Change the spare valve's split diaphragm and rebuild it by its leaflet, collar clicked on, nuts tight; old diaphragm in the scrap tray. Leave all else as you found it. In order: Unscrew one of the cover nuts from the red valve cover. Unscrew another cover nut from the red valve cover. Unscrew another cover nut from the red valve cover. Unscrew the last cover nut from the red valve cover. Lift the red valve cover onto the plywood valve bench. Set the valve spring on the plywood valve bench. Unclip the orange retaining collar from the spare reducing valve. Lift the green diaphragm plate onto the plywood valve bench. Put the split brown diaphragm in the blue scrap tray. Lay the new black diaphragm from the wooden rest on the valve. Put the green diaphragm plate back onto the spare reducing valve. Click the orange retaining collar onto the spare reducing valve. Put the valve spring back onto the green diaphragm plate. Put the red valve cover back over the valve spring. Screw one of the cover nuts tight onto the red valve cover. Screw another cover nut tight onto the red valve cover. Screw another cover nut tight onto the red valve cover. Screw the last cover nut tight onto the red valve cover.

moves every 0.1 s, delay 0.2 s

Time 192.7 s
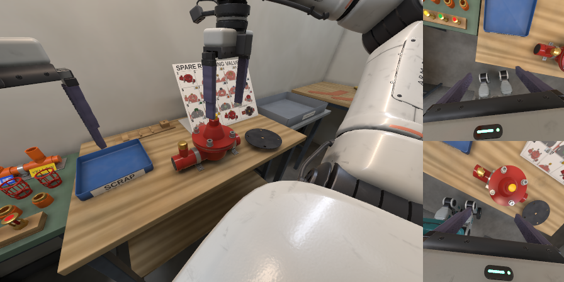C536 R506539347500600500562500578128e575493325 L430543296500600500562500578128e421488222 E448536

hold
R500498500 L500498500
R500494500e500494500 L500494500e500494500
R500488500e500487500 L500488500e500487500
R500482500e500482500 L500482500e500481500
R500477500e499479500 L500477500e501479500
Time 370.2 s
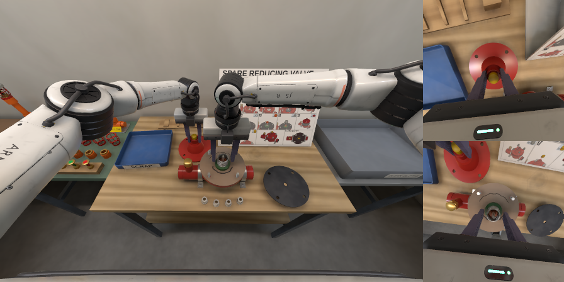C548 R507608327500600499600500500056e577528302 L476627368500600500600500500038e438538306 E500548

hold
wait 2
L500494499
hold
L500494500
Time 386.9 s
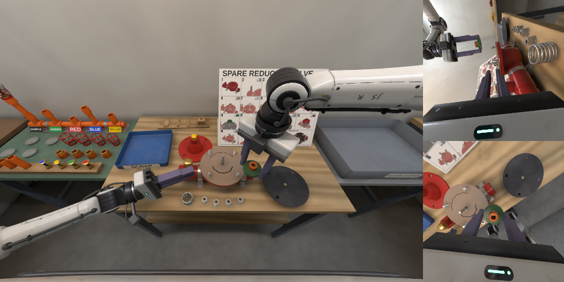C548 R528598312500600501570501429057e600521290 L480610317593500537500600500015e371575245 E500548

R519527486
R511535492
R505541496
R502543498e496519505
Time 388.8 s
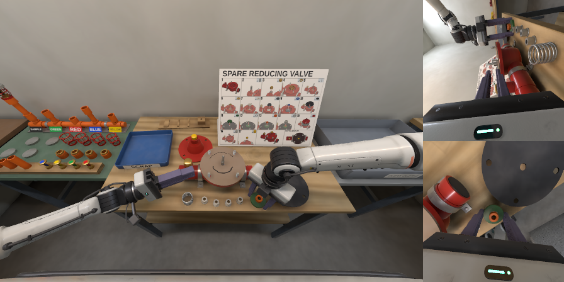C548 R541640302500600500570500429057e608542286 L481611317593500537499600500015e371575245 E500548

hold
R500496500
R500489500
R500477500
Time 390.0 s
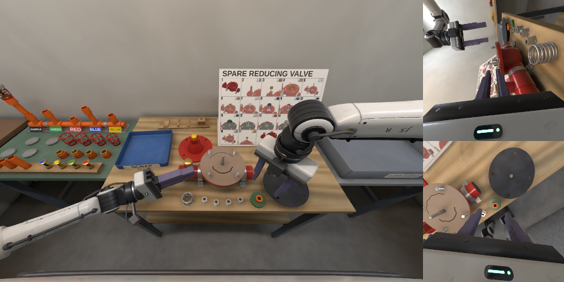C548 R539606303500600501570501429067e611526282 L481610317593500537499600500015e371575245 E500548

R463489527
R459495531
R458498532
R460502530
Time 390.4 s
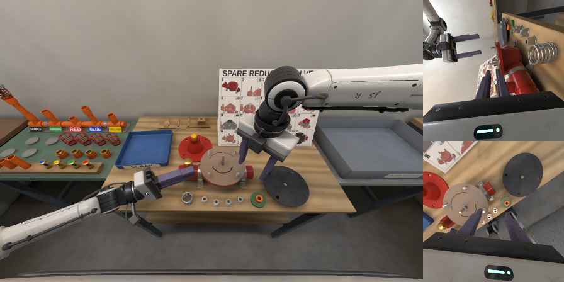C548 R526598313500600500570500429067e599521291 L481610317593500537499600500015e371575245 E500548

R465508526e462503516
R473514520
R485520512
R494521506
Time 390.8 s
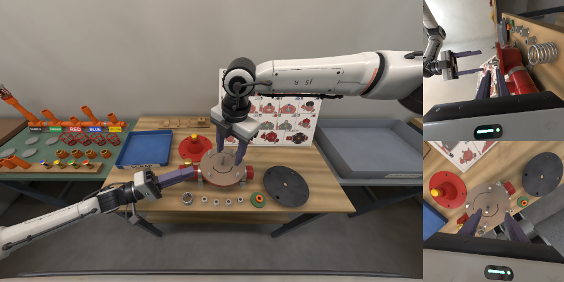C548 R509599325501600499570499429067e581522300 L481610317593500537499600500015e371575245 E500548

R499517503
R500511501
hold
hold
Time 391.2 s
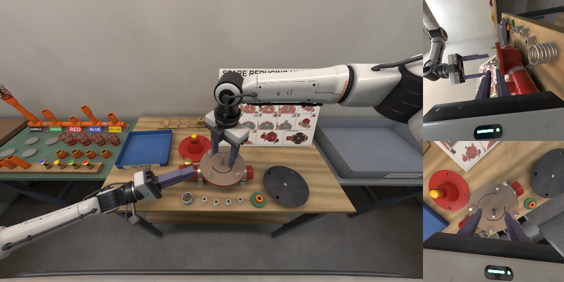C548 R507607328500600500570500429067e576526303 L481610317593501537499600500015e371575245 E500548

hold
R500500500500500500460
R500500500500500500460
R500500500500500500460
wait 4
R500500500500500500460
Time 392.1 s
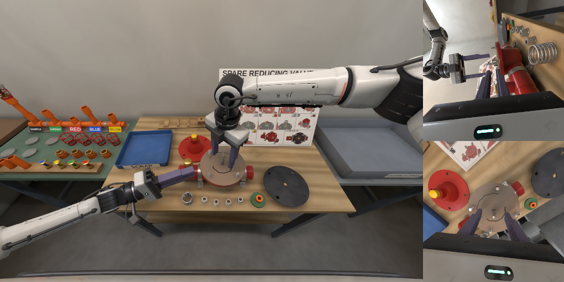C548 R507608328500600500570500429067e576526303 L481610317593500537499600500015e371575245 E500548

R500500500500500500471
hold
hold
hold
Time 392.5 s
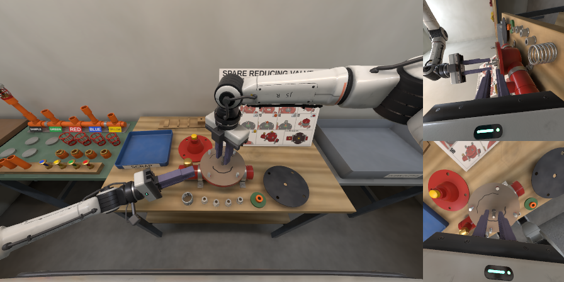C548 R507608328500600500570500429027e576526303 L481610317593500537499600500015e371575245 E500548

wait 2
R500499500
R500498500
R500495500
R500491500
R500488500
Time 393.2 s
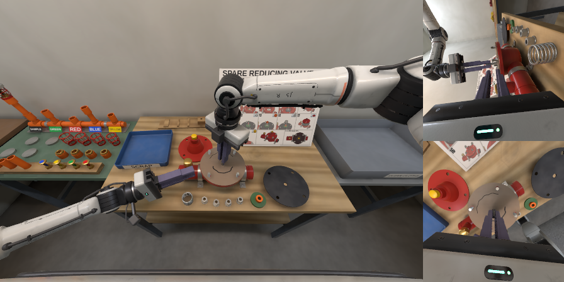C548 R507608327500600500570500429008e576526303 L481610317593500537499600500015e371575245 E500548

R500487500
R500487500
R500490500
R500494500
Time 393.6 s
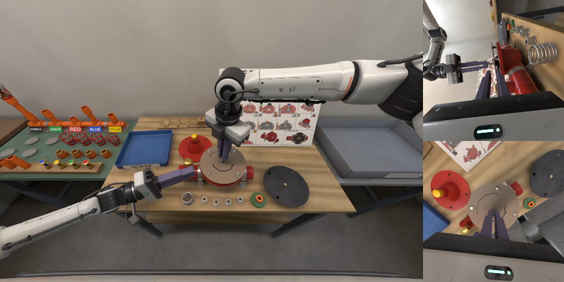C548 R507604327500600500570500429008e577525302 L481610317593500537499600500015e371575245 E500548

hold
hold
hold
L502500501
L506500502
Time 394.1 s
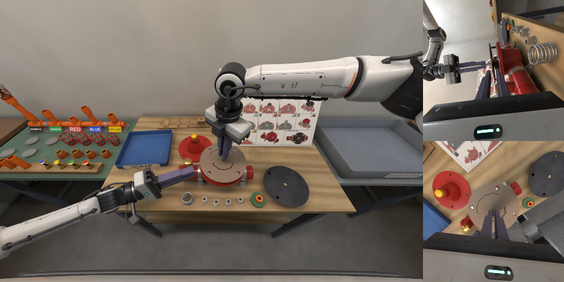C548 R507602327500600500570500429008e577524302 L481610317593501537499600500015e371575245 E500548

L511500504
L514500505
L515500506
L514500506
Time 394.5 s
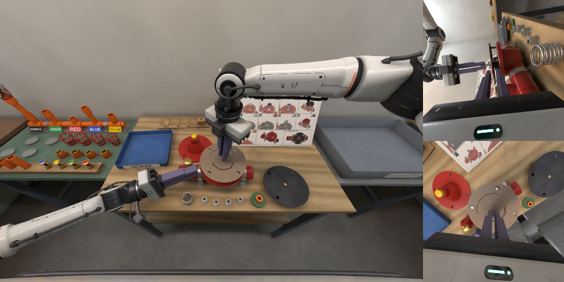C548 R507602327500600500570500429008e577524302 L484610319593500537500600500015e372576246 E500548

L511500504
L507500502
hold
L501500500
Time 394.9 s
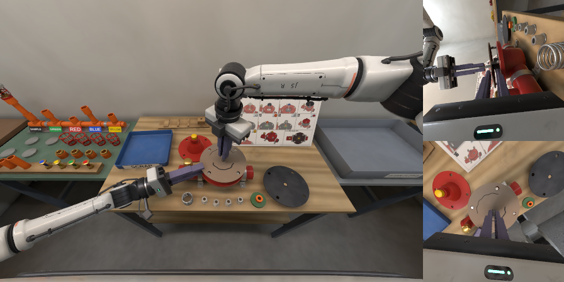C548 R507602327500600500570500429008e577524302 L489611321593500537499600500015e376580249 E500548

hold
hold
L500499500500501500485
hold
hold
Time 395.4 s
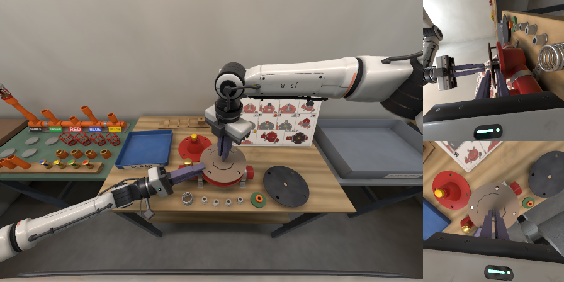C548 R507602327500600500570500429008e577524302 L490610321593500537499600500015e376580250 E500548

hold
hold
R500500500
R500504500
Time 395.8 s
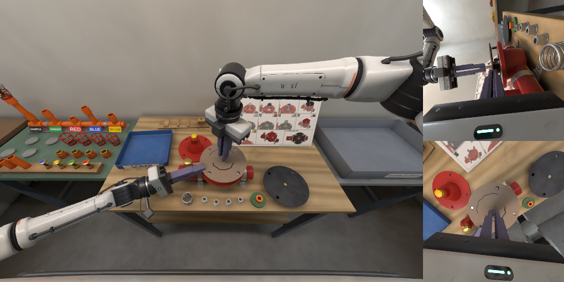C548 R507602327500600500570500429008e577524302 L490610321593500537500600500002e376580250 E500548

R500509500
R500512500
R500510500 L500499500500500499500
R500506500
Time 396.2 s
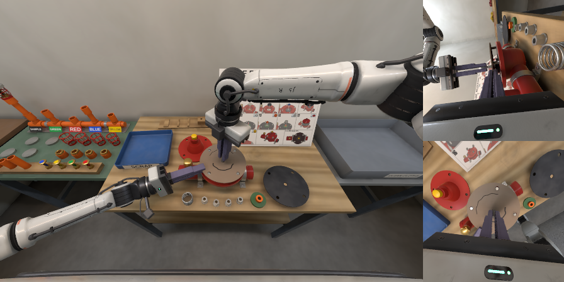C548 R507604327500600500570500429008e577525302 L490611321593501537499600500002e376580250 E500548

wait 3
R500501500500500500510
R500501500500500500507
hold
L500500500
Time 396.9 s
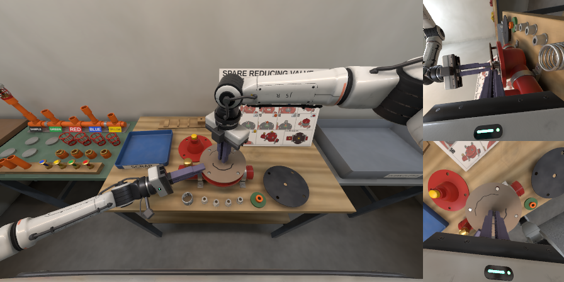C548 R507608328500600500570500429008e576527303 L490610321593500537500600500002e376580250 E500548

hold
hold
R500496499
R500488500
R500476500
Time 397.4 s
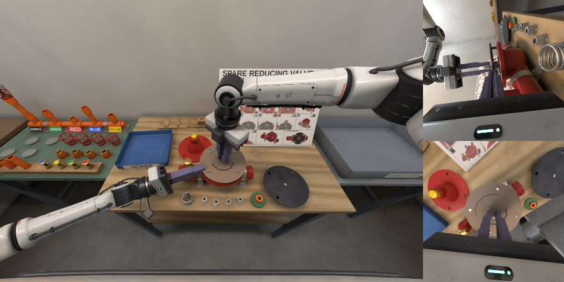C548 R507608328500600500570500429015e576527303 L490610321593500537500600500002e376580250 E500548

R501463500500501500500
R505460498501506502500
R510468497503514505500e523482489 L500499500
R518482495504525510500e538490483 L501495500
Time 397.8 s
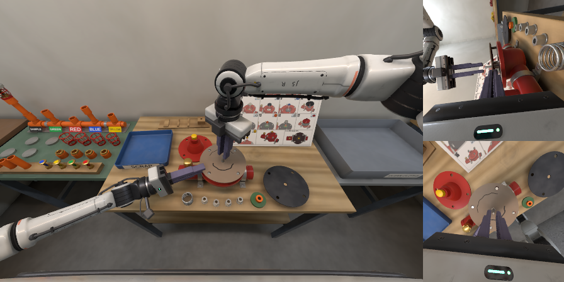C548 R507598327500600500570500429015e577522302 L490610321593500537500600500002e376580250 E500548

R525496493504537516500e557501473 L501489500
R530505491503544520500 L500483500
R531508491502545522500 L499477500
R531510490499545524500 L494476502
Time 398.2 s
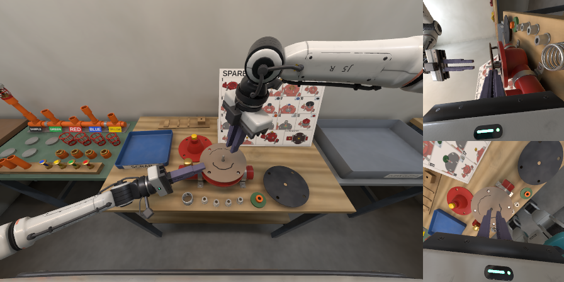C548 R514589325487599508539513409015e594518294 L490608321593500537500600500002e376579250 E500548

R533510490495544526500 L488478506
R534509490492543529500 L478482511500500501500
R534508490490542531500 L468487516498499503500
R534508490488540532500 L460490519496497506500
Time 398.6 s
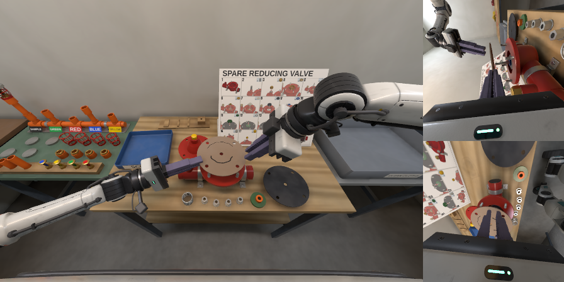C548 R528593321463590525468513406015e620528272 L487599322593501537499600500002e372573251 E500548

R535507490485537534500 L457490521495496509500
R533507489484533535500 L458489521494496511500
R532506491483529533500 L461490520493496512500
R530506492483525531500e498504454 L464490519493496512500e496481498
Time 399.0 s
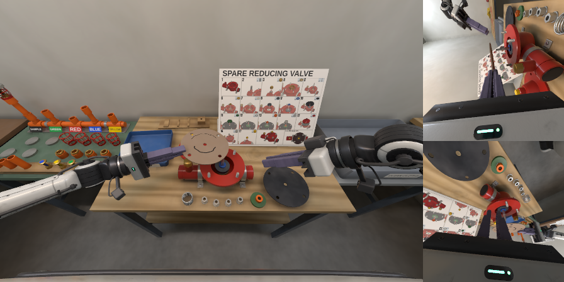C548 R542597316442572539424470442015e633536237 L471594330591511540490599494002e365559250 E500548

R526506492483521530500e496509463 L467491518493496511500e495473499
R521504491484518530500e495512470 L468491517493496510500
R520505489484517530500e494512473 L464489520494495511500
R519509486486519529500e493508475 L462491521493495513500
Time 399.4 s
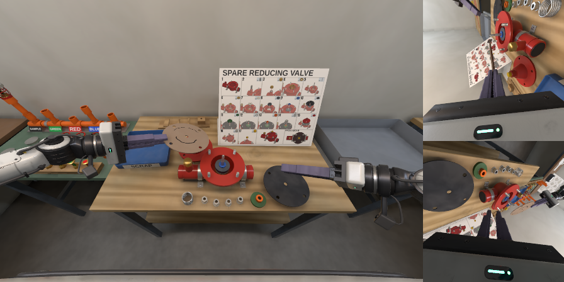C548 R555599312429552549435426485015e633538216 L456590338585531542474595483002e361546248 E500548

R519511485490521525500e491506470 L461491523492495513500
R518513484497522516500e484514459 L460493525491495514500
R512511485502520509500e483513461 L465497521492495513500
R504507489503515504500e494496486 L477499515495496509500
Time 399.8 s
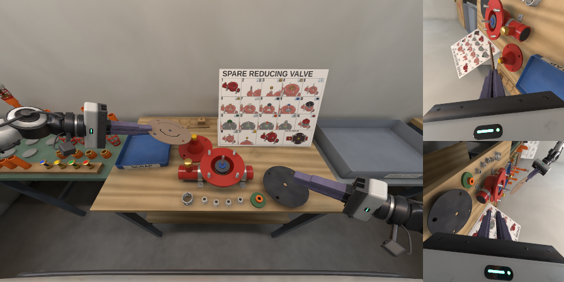C548 R563603308426533559468406513015e630542204 L442587346576548543460587473002e361539250 E500548

R502506492502510501500e506481509 L486502510497498505500
R502506494502507501500e512478522 L489504508498498504500
R504506495502508501500e512482527 L490503507498498504500
R504506495502508500500e511486528 L490502507498499505500
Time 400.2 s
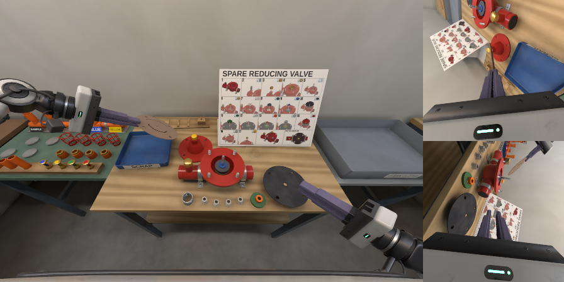C548 R567607301442523578485403518015e627542196 L428586354564565541448576461002e363536255 E500548

R503506493502510501500e511491535 L488504508497498506500
R504510489503515502500e513500558 L484509511496497507500
R507515484504521502500 L481514514495497509500
R509520483505523501500 L482520514495497509500
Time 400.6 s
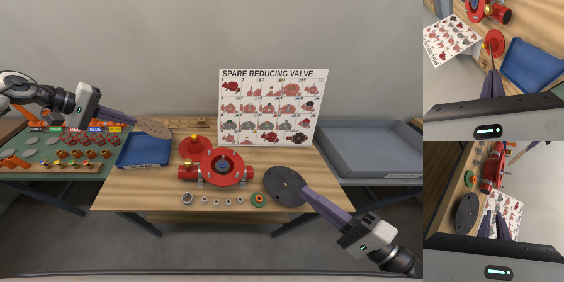C548 R568610298451520585489402517015e631535209 L423587357557572540443570457002e364535258 E500548

R509521482505523501500e487562563 L485525511496497507500
R507521484504520502500e482561538 L490527507498499504500
R504521489503515502500e482550518 L495526503499500502500
R502518495502508501500e487532506 L498522501
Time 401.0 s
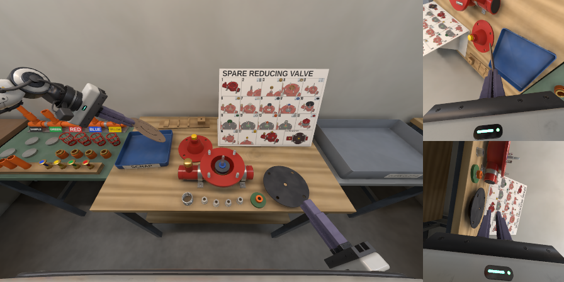C548 R571617291480513597496401513015e631551239 L416596363546581536437559449002e367534265 E500548

R500513498e493516500 L499517500
R500507500e497506499 L500510500
Re499502499 L500505500
hold
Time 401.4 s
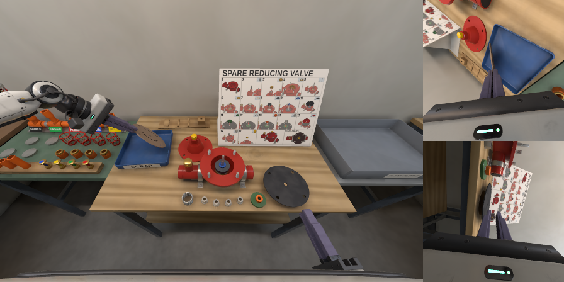C548 R573625288494510599499401510015e626566244 L414605364545582535436557449002e368537267 E500548

hold
hold
L500500500500500500500
hold
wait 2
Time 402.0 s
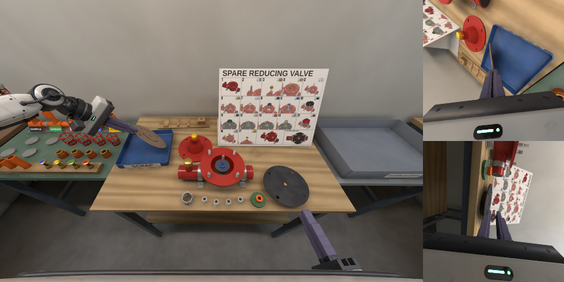C548 R573626288493511599499401511015e626566243 L414606364545581536436558449002e368538267 E500548

L500500500500500500533
hold
hold
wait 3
R500501500
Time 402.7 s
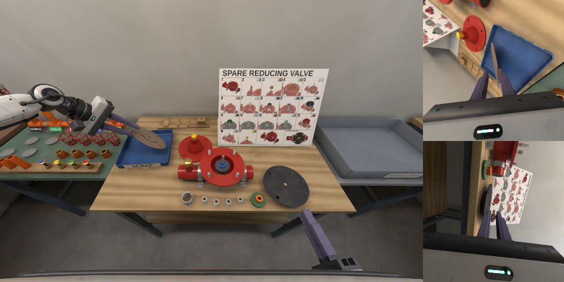C548 R573626288493511599499401511015e626566243 L414606364546581536437558449029e368538267 E500548

R500504500 L501501500
R500508501e498505499 L501503500500500501500
R500513502e497508495 L496508496
R501516503e496510494 L491513493
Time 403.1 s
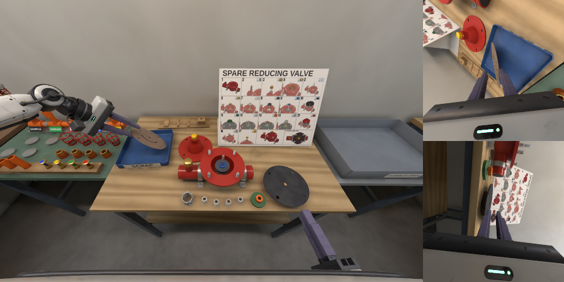C548 R572627288493510599499401510015e626567244 L414606364545581536436558449035e368538267 E500548

R500514507e497508495 L487519490
R499510513e499504495 L486522489
R499506517e500501496 L486525489
R500503518500501500500 L487526490
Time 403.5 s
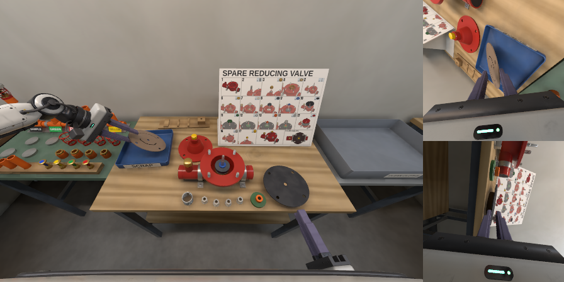C548 R572633290493510599499401510015e624570242 L410613360545582536436557449035e367539265 E500548

R500501515502500500500 L489527491
R499499510504500501500 L491527493
R499498505504500501500 L493524494
R499498502504500500500 L495519495
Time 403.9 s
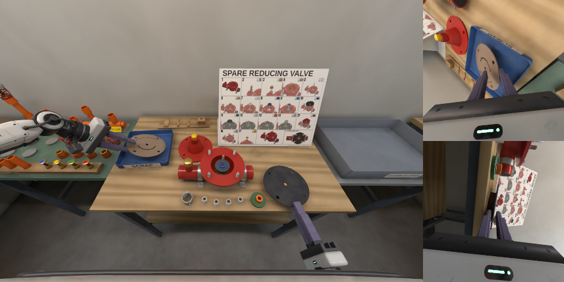C548 R572634297493508599499400508015e624571242 L405625356545582536436558449035e366543262 E500548

L494510496
L494500496
L493488494
L492479493
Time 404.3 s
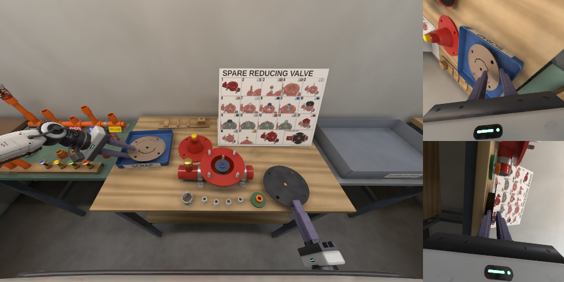C548 R572633298494503600500400503015e623573242 L402631354545582536436558449035e366546261 E500548

L492472493
L492469494
L494475495
L496484497
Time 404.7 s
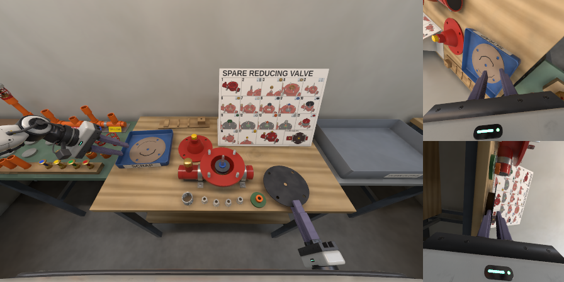C548 R572633298494504600500400503015e623573242 L399621351545582536436557449035e364542257 E500548

L499492499
hold
hold
hold
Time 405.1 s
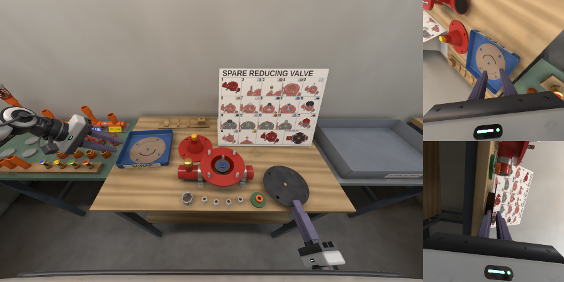C548 R572633298494504600500400504015e623573242 L398615350545582536436557449035e362540253 E500548

R500500500500500500485 L500500499500500500536
hold
L499500500
hold
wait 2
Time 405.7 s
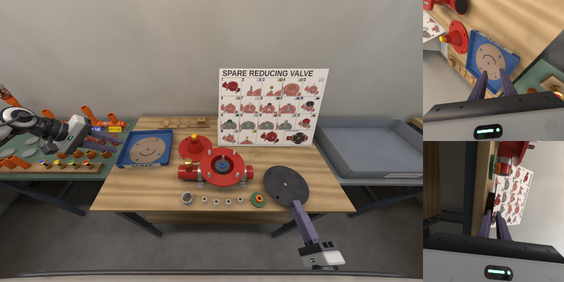C548 R572633298494504600500400504015e623573242 L397615350545582536436557449035e362540253 E500548

hold
hold
R500498500 L501498498
R500494500 L502493494
R500487500 L504487489501503502500
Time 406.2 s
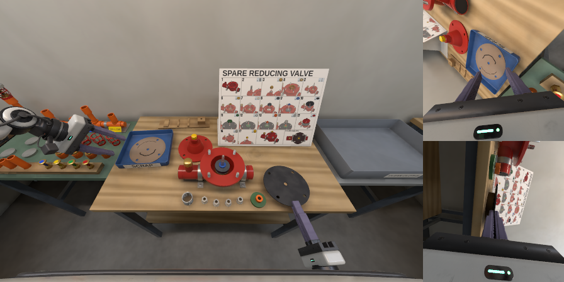C548 R572633298494504600500400504002e623573242 L397615350545582536436557449071e362540253 E500548

R500479500 L507482484504510506500
R499473501501498500500 L509482482507519510500
R497469501501496500500 L510486483510527514500
R496467502501492500500 L512491485512533517500
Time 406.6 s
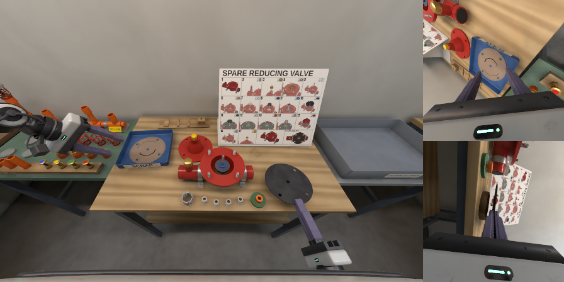C548 R572627298494504600500400504002e625569241 L400609344543583535428555458071e361538249 E500548

R494467505501487500500 L513493485512537519500
R492469506501482500500 L515493484512539519500
R490470507501480500500 L516495484511539518500
R488472509500479500500 L515495485510539517500
